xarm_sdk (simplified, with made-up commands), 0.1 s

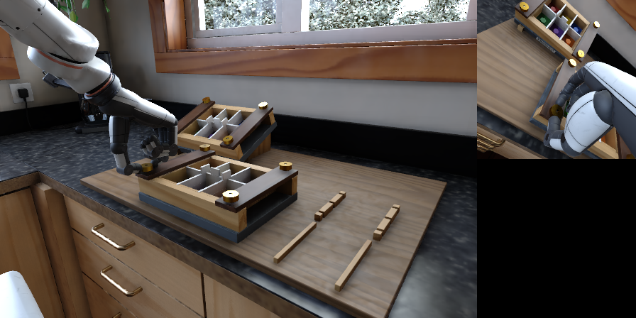R 451 223 87, 0 -1 -100, 99 12 0, 10, tips 24 45 155, 25 90 157, 9 62 105, -14 57 94, -30 55 85. Base. Camera 146 -382 334, 65 68 -33, 71 -70 -3
arm.set_servo_cartesian([450.9, 223.4, 87.2, -179.9, 0.4, 96.6])
arm.set_gripper_position(63)
arm.move_thumb(24.5, 44.6, 155.1)
arm.move_index(24.5, 90.1, 157.3)
arm.move_middle(8.8, 61.8, 105.0)
arm.move_ring(-13.8, 57.1, 93.5)
arm.move_little(-30.1, 55.3, 84.9)
base.move(0.0, 0.0, 0.0)

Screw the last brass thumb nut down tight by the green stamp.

arm.set_servo_cartesian([450.2, 223.7, 87.7, -180.0, -0.1, 91.0])
arm.set_gripper_position(43)
arm.move_thumb(25.0, 49.1, 152.6)
arm.move_index(25.6, 83.3, 153.8)
arm.move_middle(8.8, 61.9, 103.7)
arm.move_ring(-13.8, 57.1, 92.1)
arm.move_little(-29.9, 55.8, 83.4)
base.move(0.1, 0.0, 0.0)
